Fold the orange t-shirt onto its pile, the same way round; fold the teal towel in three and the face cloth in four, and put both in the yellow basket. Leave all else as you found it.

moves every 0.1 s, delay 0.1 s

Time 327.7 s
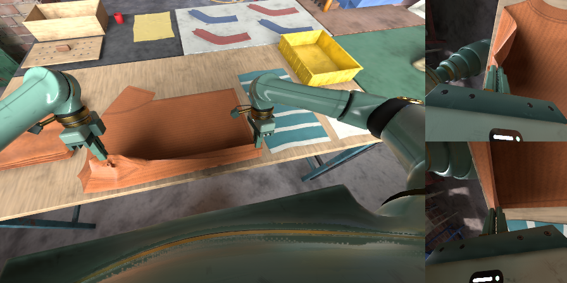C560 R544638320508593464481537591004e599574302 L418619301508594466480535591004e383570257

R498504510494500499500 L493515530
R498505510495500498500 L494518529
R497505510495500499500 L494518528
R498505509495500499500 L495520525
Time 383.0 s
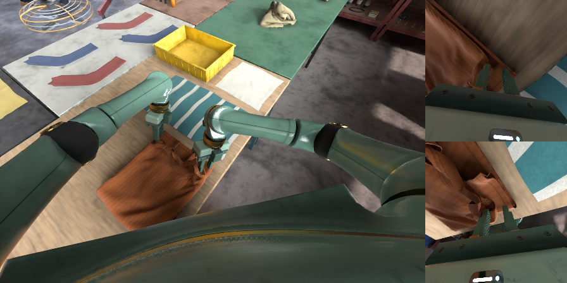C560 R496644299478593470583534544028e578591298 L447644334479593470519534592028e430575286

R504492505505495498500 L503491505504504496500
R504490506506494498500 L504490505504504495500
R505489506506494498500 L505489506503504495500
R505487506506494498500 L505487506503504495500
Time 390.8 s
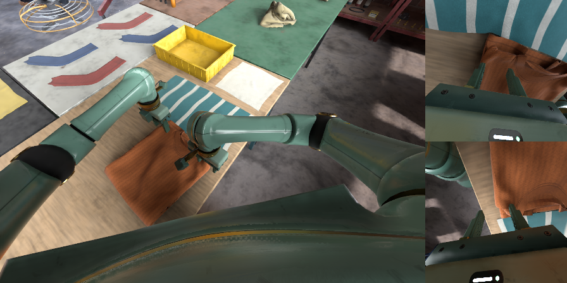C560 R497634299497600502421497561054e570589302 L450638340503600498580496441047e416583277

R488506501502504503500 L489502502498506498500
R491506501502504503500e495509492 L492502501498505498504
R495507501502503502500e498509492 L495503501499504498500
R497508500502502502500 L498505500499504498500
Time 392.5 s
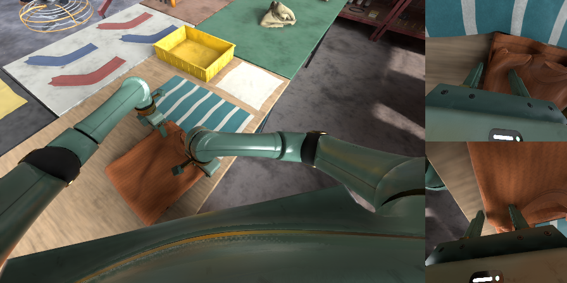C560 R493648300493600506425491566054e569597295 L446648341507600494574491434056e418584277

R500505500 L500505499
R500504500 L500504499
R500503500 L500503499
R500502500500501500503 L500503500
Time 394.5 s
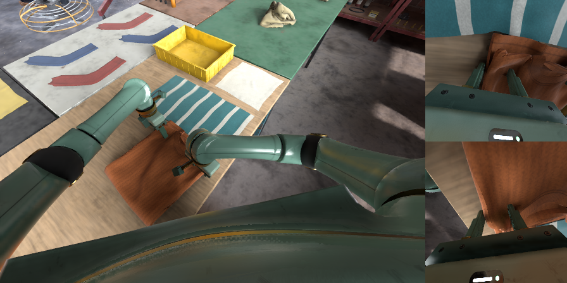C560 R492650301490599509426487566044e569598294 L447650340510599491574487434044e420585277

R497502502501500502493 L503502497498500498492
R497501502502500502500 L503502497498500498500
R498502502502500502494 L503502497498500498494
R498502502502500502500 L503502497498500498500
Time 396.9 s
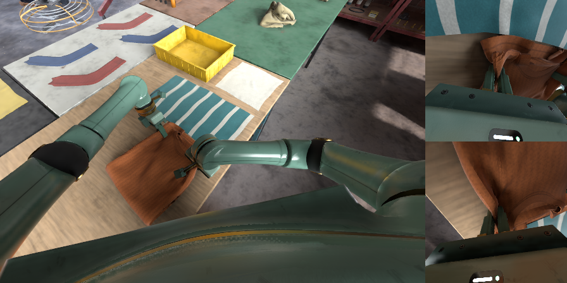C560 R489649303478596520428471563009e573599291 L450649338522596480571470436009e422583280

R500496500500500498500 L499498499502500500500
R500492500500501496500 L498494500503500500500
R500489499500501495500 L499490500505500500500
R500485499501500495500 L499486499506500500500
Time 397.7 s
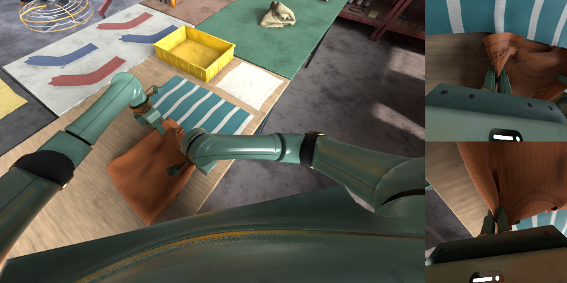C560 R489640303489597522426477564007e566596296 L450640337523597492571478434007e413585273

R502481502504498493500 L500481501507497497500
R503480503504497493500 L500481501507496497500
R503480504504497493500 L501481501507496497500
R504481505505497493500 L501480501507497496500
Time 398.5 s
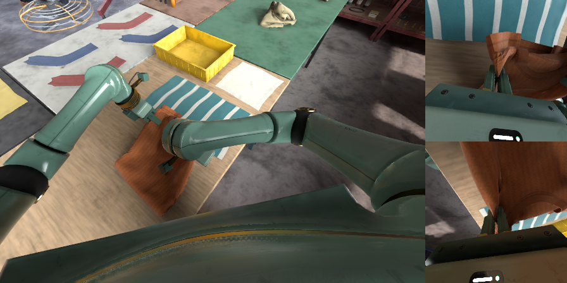C560 R492624307504594533419484556007e557580309 L451624338530594514576485436007e403585266

R503489503502499496500e495478512 L500489501503498498500
R502494501e497488506 L500494500502499499500
Re499495503
hold
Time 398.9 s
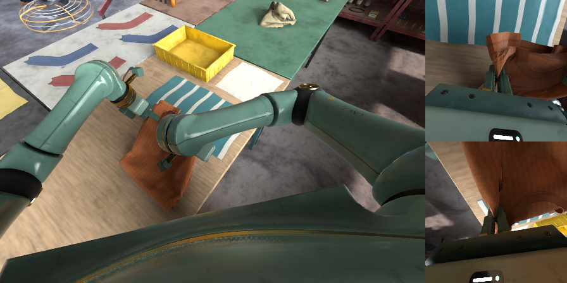C560 R493620308508593536417486555007e556575312 L450621339532593519577486438007e401585265

R500500500
hold
hold
hold
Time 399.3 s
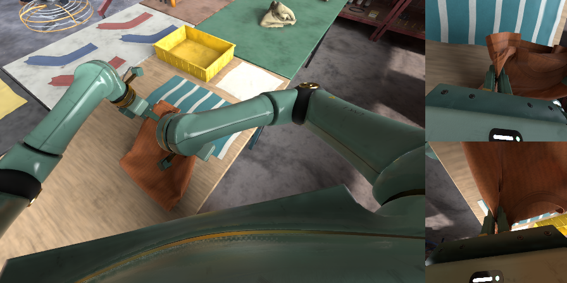C560 R493620309508593536418486555007e556574312 L450621339532593519577486438007e401585265

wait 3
R501495499500499500500 L500495499
R501491499501498499500 L500491499501499499500
R502485500501498499500e497479509 L500485498501498499500
R502481499501498499500e496470512 L500480497502498499500
R503475500502497498500 L501474497502497499500
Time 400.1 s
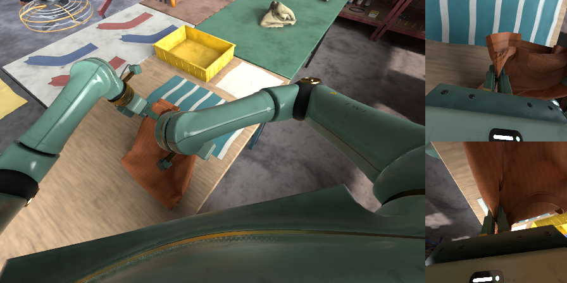C560 R493616309508593537416486553007e555567316 L451616338532592520578486439007e399583265

R503473500503497498500 L501472496502497499500
R504471501503496498500 L500470496502496499500
R504470501502496498500 L501469496503496498500
R504470502502496498500 L501470496503496498500
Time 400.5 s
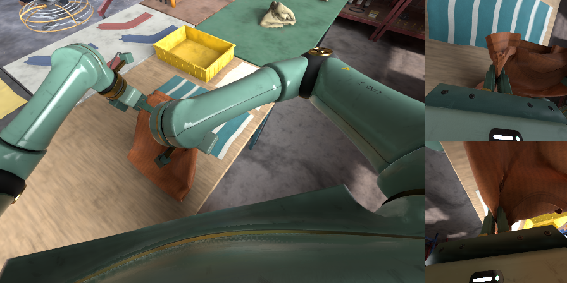C560 R494603309508591542413486547007e554554319 L451603336533591526581487442007e395579266

R504471503502496498500e500474504 L502470497503496498500
R504472504503495498500e502476503 L502471497502495498500
R504472504503494498500e504473503 L502472497502494499500
R505471506502493499500e509471502 L501472497502493499500
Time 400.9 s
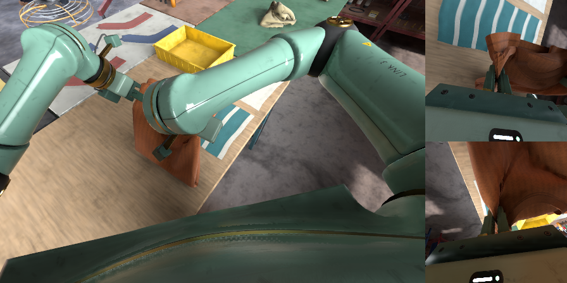C560 R496592311507589546410486540007e555543321 L452592335533589531584487448007e393573267

R506471508502492499500 L501471497502492499500
R507472510502491499500 L501471498502491499500
R508473512502491499500 L502473498502491500500
R509475514502491499500 L502475498502491500500
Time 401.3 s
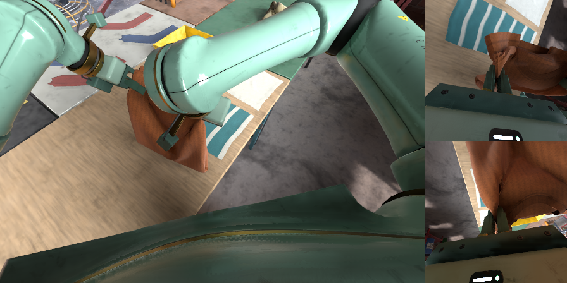C560 R498581314503588548406486530007e561535321 L452581334531588537589487457007e390566269

R509478514502491499500 L503477498502491499500
R510481515502491499500 L503480497501491499500
R510484515502491499500e522500498 L504484497501491499500e501490506
R510488515501490499500 L505487497501490500500e503491507
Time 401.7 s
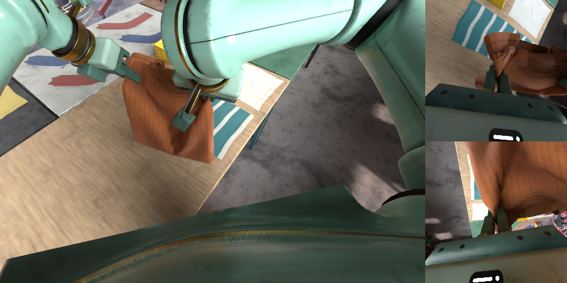C560 R502573320497586550402487517007e570535321 L453573333527586543594487468007e390561271

R510490515500489500500 L507490496501489500500
R512492515500488500500 L509492496500488500500
R514493516500487500500 L511493495499488500500
R515493516500487500500 L514493494499487501500
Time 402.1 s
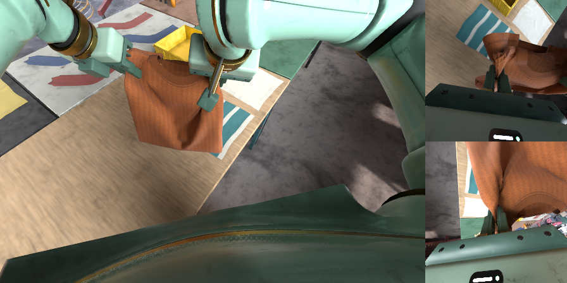C560 R506569327490586549401487501007e580542319 L456569332520586547598487484007e392556275

R516494517500488500500 L516494494499487501500
R516495517500488500500 L518494494499488500500
R516495517500487500500 L518495493500488500500
R517496517500487500500 L519496493500487500500
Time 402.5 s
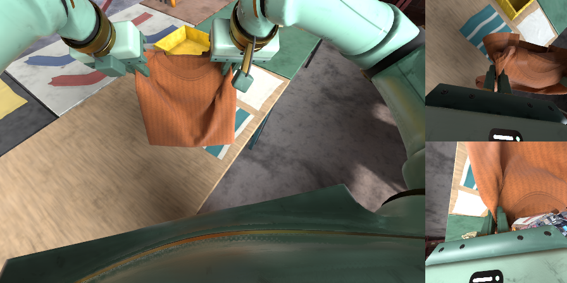C560 R513567334481587546402487483007e588552315 L463566330511586549599487501007e396547280

R517497516500488500500 L520497492499487500500
R518498515500488500500 L521497492499488500500
R517498514500488500500e509520490 L521498493499488500500
R517499513499488500500 L522499492498487499500
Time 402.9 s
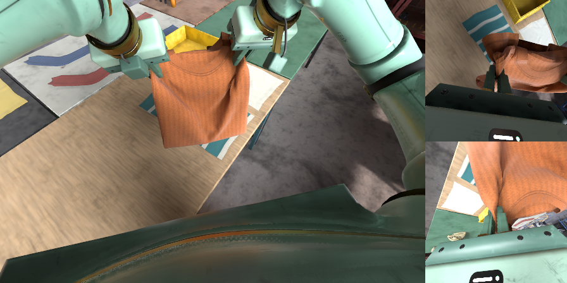C560 R520566341473587541407487466007e594560311 L471565327502587550597487519007e404538286

R517499513499487499500 L523499492498487499500
R518499513499488499500 L525499492498488499500
R518499511499488499500 L527499492498488499500
R519499510499488499500 L529499492498488499500e535482510
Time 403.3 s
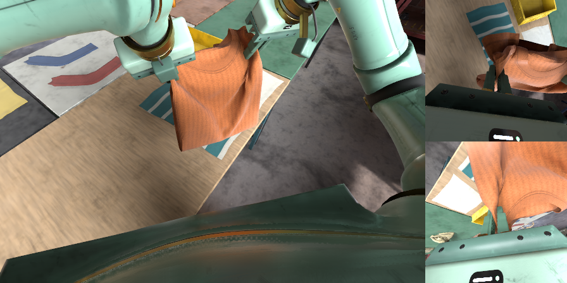C560 R527566346467588534414487451007e597564308 L481566324494588547592486537007e416528291

R520499510499488498500 L530499491499488499500
R520500510499488498500 L532499491499488499500
R520499509499488499500 L533499492498488499500
R520499509499488499500 L533499492498488498500
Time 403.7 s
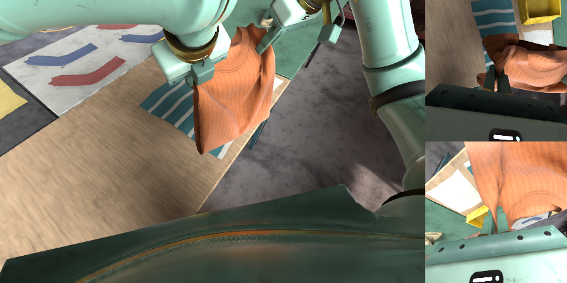C560 R537565351463590525425487435007e600565306 L496565321486589543583486555007e432520294

R520499508498489499500 L532499492498489498500
R518500507499490499500 L530499492499490499500
R516499506499491499500e508493498 L528500493499491499500
R515499505499492499500e509491498 L526500493499492499500
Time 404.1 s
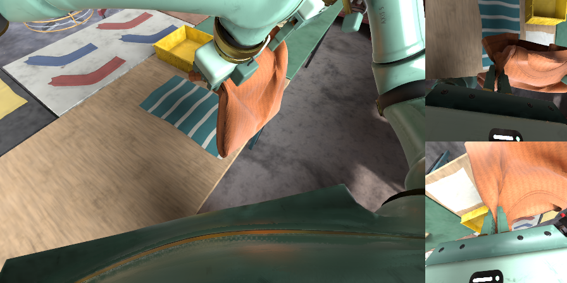C560 R543566354461590518435487426007e602563305 L507565318482590539574486566007e447514293

R513499504499493499500e508491498 L522499494499493499500
R509499503500495499500e506493498 L516499496499495499500
R506499501500497499500e505494498 L511499497499497499500
Re503497499 L505500498
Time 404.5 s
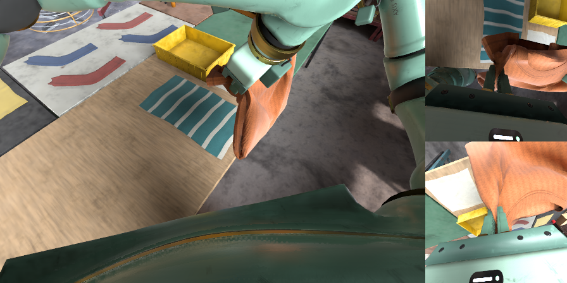C560 R548565356461591513441486420007e605560304 L516565316480591536568487572007e456513291

R501500500500499500500
hold
hold
hold
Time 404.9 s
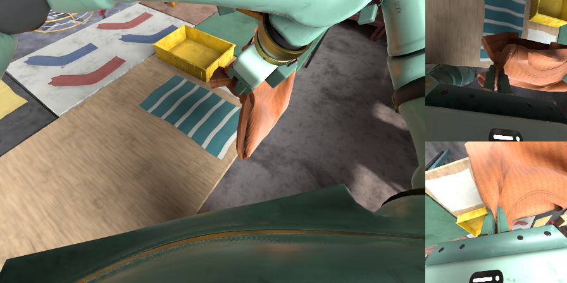C560 R549566356461591513442486420007e605560304 L517565316480591536568487572007e456513291

B500500502
L500499499500499500500 B500501507
B500503514
B500505520
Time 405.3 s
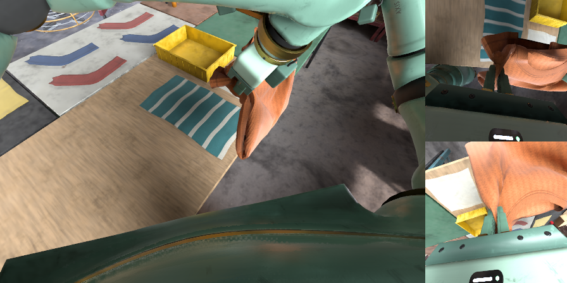C560 R549566356461591513442486420007e604560305 L517565316480591536567487573007e455513291

B499506527
B499507534
B499508540
B499509546
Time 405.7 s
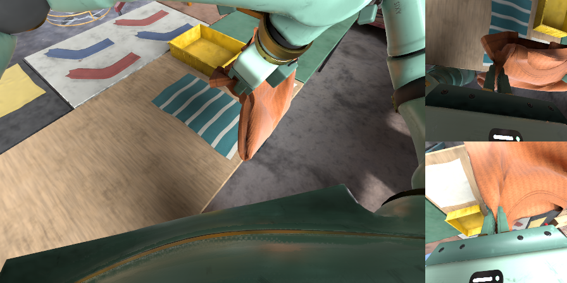C560 R549566356461591513442486420007e603560306 L517565316480591536567487573007e455513291

B499510552
B499512557
B498513562
B498514567
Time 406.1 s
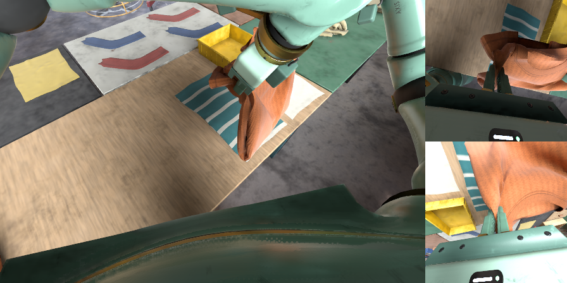C560 R549566356461591513442486420007e602560306 L517565316480591536567487573007e454513290

B498514572
B498515576
B498516579
B498517582
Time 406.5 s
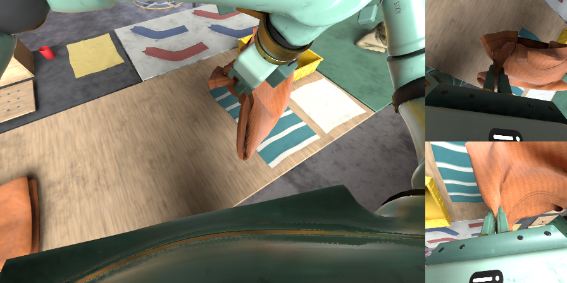C560 R549566356461591512442486420007e602560307 L517565316480591535567487573007e453513289

B497517585
B497518586
B497518588
B497518589
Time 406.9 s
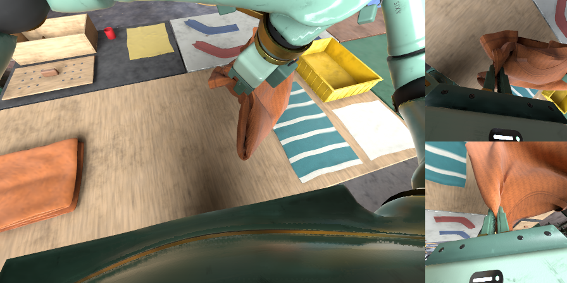C560 R549566356461591512442486420007e602560307 L517565316480591535567487573007e453513289

B497518589
B498518589
B498518588
B497518588
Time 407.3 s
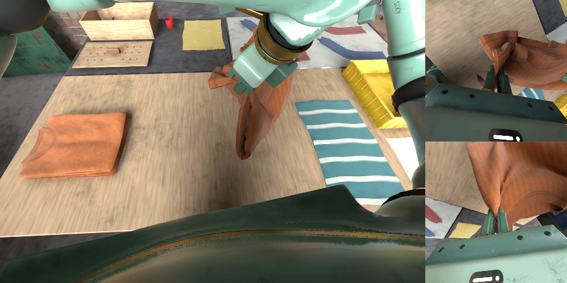C560 R549566356461591512442486420007e602560307 L517565316480591535567487573007e453513289

B497518586
R500498498 B497517583
B498516580
B498515577
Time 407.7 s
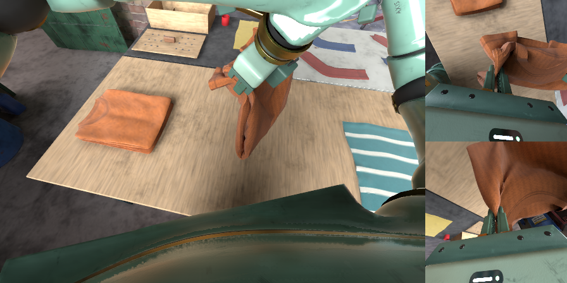C560 R549565356461591512442486420007e602560307 L517565316480591535567487573007e454513290

B498515574
B498514570
B498514565
B498513560
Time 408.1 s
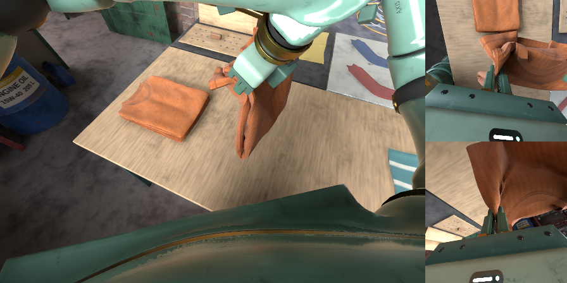C560 R549565356461591512442486420007e603560306 L517565316480591535567487573007e454513290

B499511555
B499510550
B499509543
B499507537
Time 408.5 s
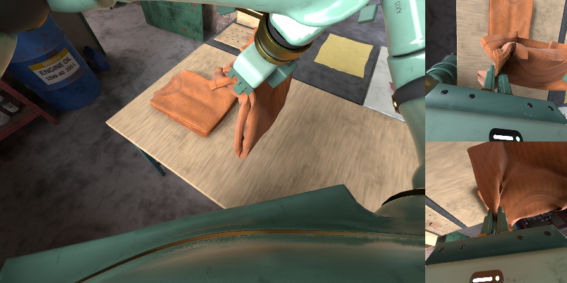C560 R549565356461591512442486420007e604560305 L517565316480591535567487573007e455513290

B499506531
B500505524
B500504518
B500502511
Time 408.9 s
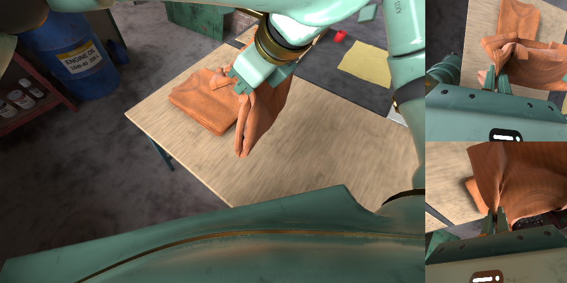C560 R549565356461591513442486420007e605560305 L517565316480591536567486573007e456513291

hold
B503500501
B507499500
B513498499
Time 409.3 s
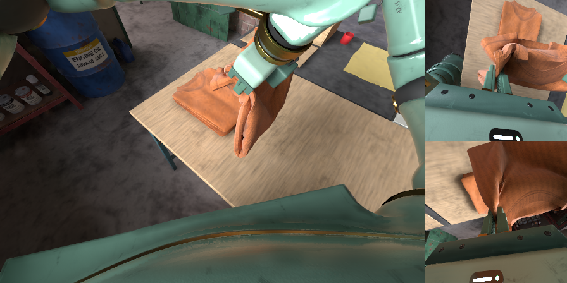C560 R549565356461591513442486420007e605560305 L517565316480591536567486573007e456513292

B517498499
B521497500
B524497500
B525496500
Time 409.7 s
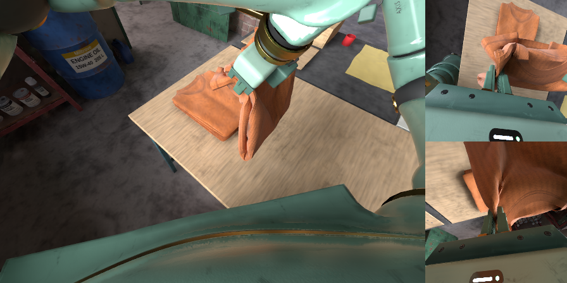C560 R549565356461591513442486420007e605560306 L517565316480591536567487573007e456513293

B525496500
B525497500
B523497499
B520497500
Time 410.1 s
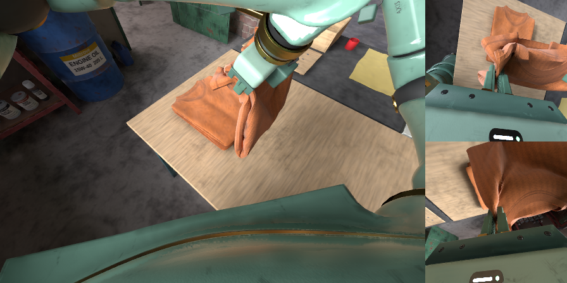C560 R549565356461591513442486420007e605560305 L517565316480591536567487573007e456513292

R500499499 B516498500
B511499500
hold
hold
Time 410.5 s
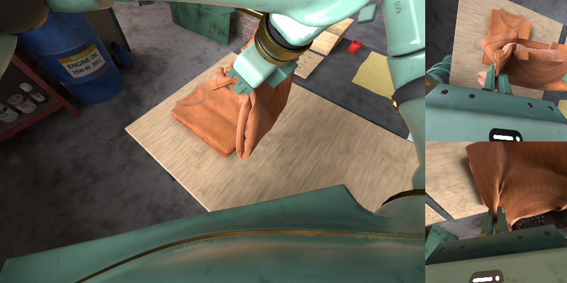C560 R549566356461591512442486420007e605560304 L517565316480591535567487573007e456513291

hold
hold
hold
hold
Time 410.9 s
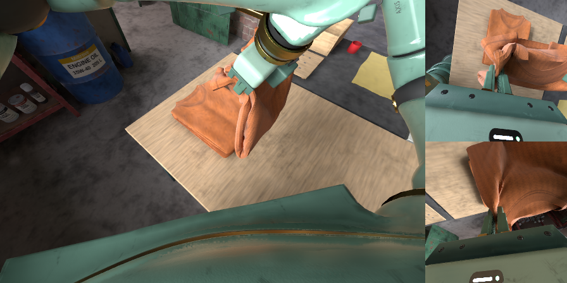C560 R549565356461591513442486420007e605560304 L517565316480591536567487573007e456513291

hold
hold
hold
hold
